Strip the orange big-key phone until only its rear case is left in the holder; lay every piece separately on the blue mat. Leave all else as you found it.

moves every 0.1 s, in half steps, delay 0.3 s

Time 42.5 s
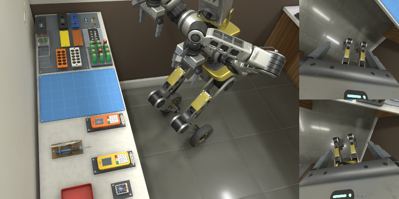C552 R521693512500600500438500578110e510651582 L557695445500600500438500578110e626654429

hold
R500496500 L500496500
R500486500e500484500 L500484500e500484500
R500470500e500468500 L500470500e500468500
R500458500e500458500 L500458500e500458500
R500448500e502456499 L500450500e499456503
R500448500e502456499 L500448500e499456503
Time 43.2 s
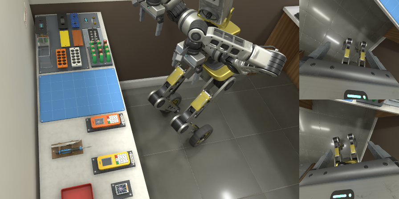C552 R521690512500600500438500579110e510649582 L557693445500600500438500578110e626653429

R500456500e500458500 L501456502e500458500
R500458500e500458500 L500458500e500458500
R500460500e500460500 L500460500e500460500
R500462500e500462500 L500462500e500462500
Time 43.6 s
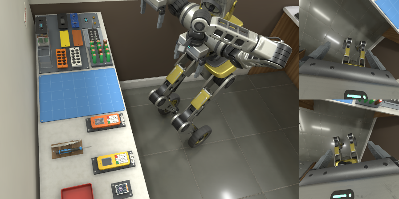C552 R521678512500600500438500578110e510638582 L557681445500600500438500578110e626641430

R500464500e498462501 L500464500e499462498
R500460500e500460500 L500460500e499460498
R500460500e500460500 L500460500e500460500
R500466500e498462501 L500466500e502462499
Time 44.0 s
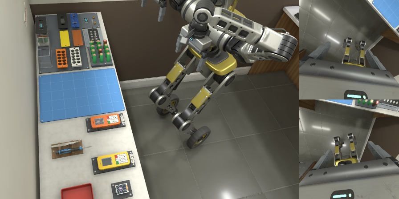C552 R521670512500600500438500578110e510629582 L557672445500600500438500578110e626633430

R500478500e496466501 L500478500e501466497
hold
hold
hold
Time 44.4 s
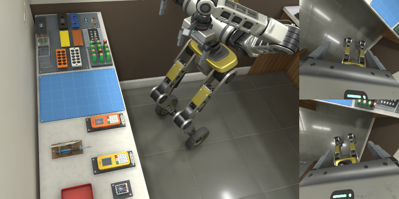C552 R521663512500600500438500578110e510623582 L557666445500600500438500578110e626626430

hold
hold
B500500501
B500500508
B500500519
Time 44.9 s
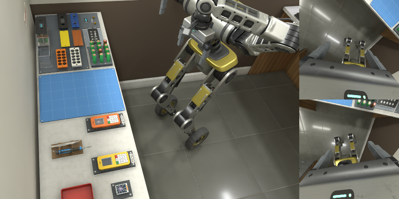C552 R521663512500600500438500579110e509621583 L557665445500600500438500578110e626624429

B500500531
R501500497 L501500497 B500500542
B500500553
L502500499 B500500561
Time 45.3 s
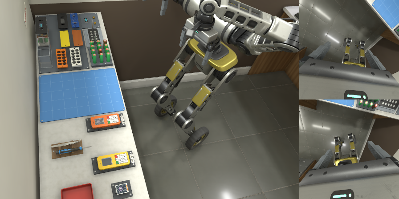C552 R522663508500600500434500575110e507621578 L562665443500600500434500575110e632624431

B500500568
B500500573
B500500577
B500500578
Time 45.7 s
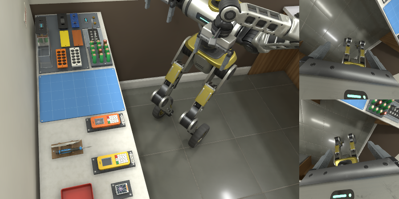C552 R528663494500600500422500562110e501621560 L579665437500600500422500562110e650624437

B500500577
B500500574
R500500500 B500500570
B500500564
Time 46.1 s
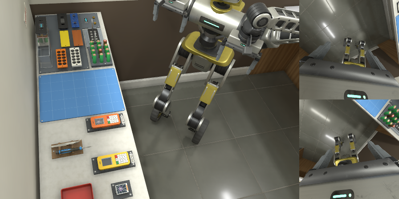C552 R538663479500600500411500545110e498621541 L600665434500600500411500545110e666624447

B500500556
B500500546
B500500536
B500500525
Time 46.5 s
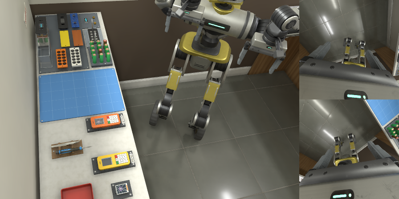C552 R552663466500600500403500524110e500621515 L622665436500600500403500524110e686624465

R498500501 B500500513
L497500499 B503500503
B509500499
B519500499
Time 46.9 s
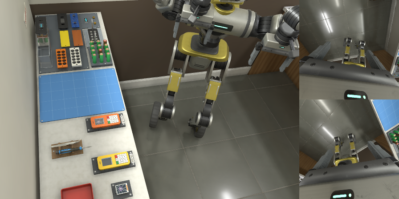C552 R558663462500600500401500516110e502621507 L630665438500600500401500516110e692624472

B529500500
B539500500
B546500500
B553500500
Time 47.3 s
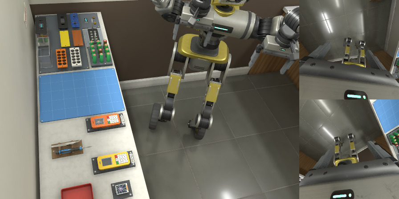C552 R557663456500600499401500516110e501621500 L628665431500600500401500516110e690624465

B559500500
B564500500
B567500500
B569500500
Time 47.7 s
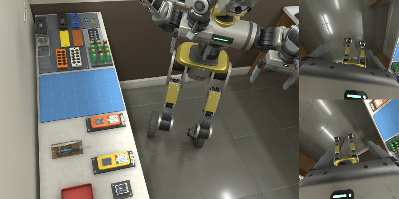C552 R553663437500600499401500516110e498621484 L625665412500600500401500516110e688624449

B569500500
B568500500
B566500500
B563500500
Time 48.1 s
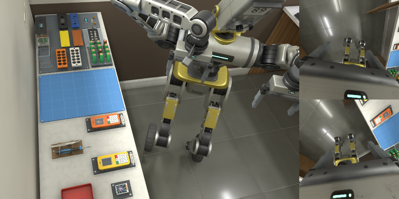C552 R548663404500600500401500516110e492621448 L620665379500600500401500516110e682624414

B558500500
B552500500
B545500500
B537500500
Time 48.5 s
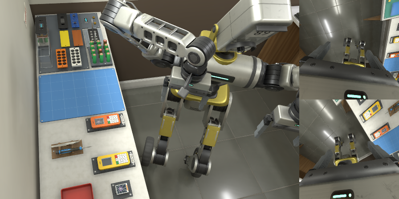C552 R544663380500600500401500516110e489621427 L616665355500600500401500516110e678624393

B528500500
B518500500
B508500500
B502500497
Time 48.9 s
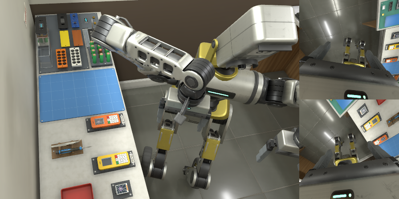C552 R541663361500600500401500516110e485621407 L613665336500600500401500516110e675624373

B499500490
B500500480
R498500501 B500500471
B501500462
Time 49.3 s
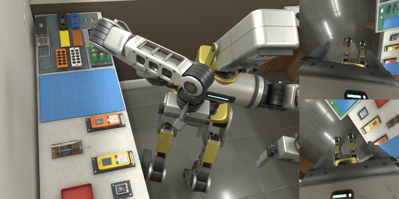C552 R540663359500600500401500517110e484621403 L612665333500600500401500517110e674624368

L498500501 B500500453
B500500445
R498500501 B500500439
B500500433
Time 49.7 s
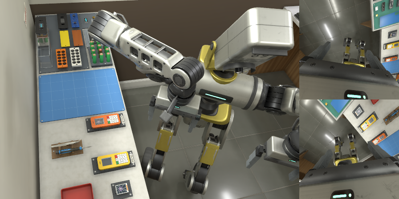C552 R532663365500600500404500528110e482621415 L600665331500600500404500528110e666624358

B500500428
L498500501 B500500424
B500500421
B500500419
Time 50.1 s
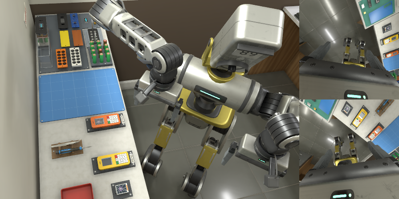C552 R521663375500600500410500544110e481621431 L583665330500600500410500544110e654624347

B500500418
B500500419
B500500421
B500500423
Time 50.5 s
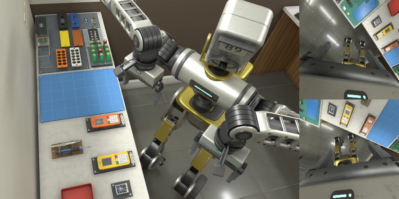C552 R510663392500600500423500564110e483621455 L559665334500600500423500564110e633624333

B500500427
B500500432
B500500438
B500500444
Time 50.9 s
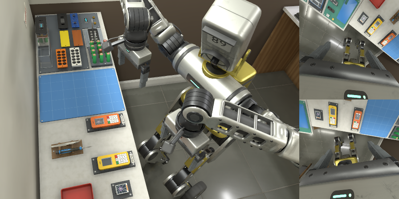C552 R502663413500600500443500582110e495621484 L534665344500600500443500582110e602624324

B500500452
B500500460
L501500497 B500500469
B500500478
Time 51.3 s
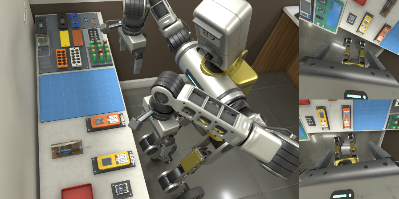C552 R501663427500600500456500590110e503621496 L521665353500600500456500590110e587624323

B500500487
R501500497 L502500499
hold
hold
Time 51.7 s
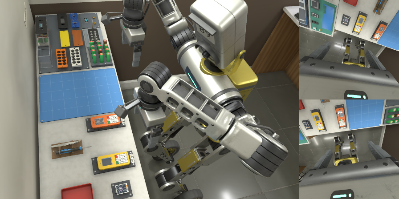C552 R501663434500600500464500593110e511621505 L515665359500600500464500593110e576624323

hold
hold
R490526495502502493500 L495524519497502510500
R479554491505502485460 L485552540494502517460
R470580488507504480500e458526475 L477576558490502525460
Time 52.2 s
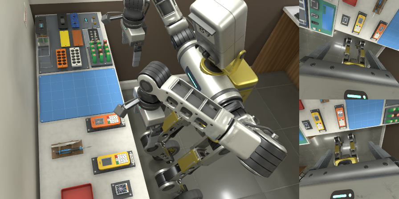C552 R501663434500600500464500593110e511621504 L515665359500600500464500593110e576624323

R462592485508504476500e454532469 L475588568489504532460
R460600485509504473500e449542462 L477594573488506535460
R459604484509504473500e447550456 L474596577490506534460
R459604484509504473500e447554452 L475596578490504534467
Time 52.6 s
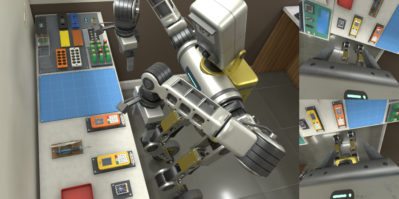C552 R497673432509600503466500594072e505624501 L512675367489599496465500594072e575624324

R459602484510506475500e450560449 L475594578490504534500
R464602480510506475500e455564445 L475588578491506531500
R471600475508504477500e462566442 L473582581491506527500
R486592469506502483500e471560442 L470572582493504522500
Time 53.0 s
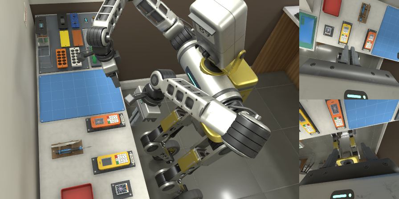C552 R488695429530595509469501595070e493634492 L507696383464592488469500595000e566619334

R501582463503502490500e480552448 L468564583496502517500
R512562463500502496500e488536458 L469554581498500511500
R514544469 L468546577500500506500e444552571
R510522481 L472534567501502504500e445562534
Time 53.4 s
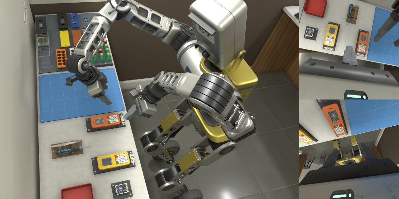C552 R482719423547587514472500596070e484651477 L501715402445582483472501596000e545620366

R503508492500500500500 L477526552501502502500e450562511
L487514528e471538503
R501498502 Le491514499
hold
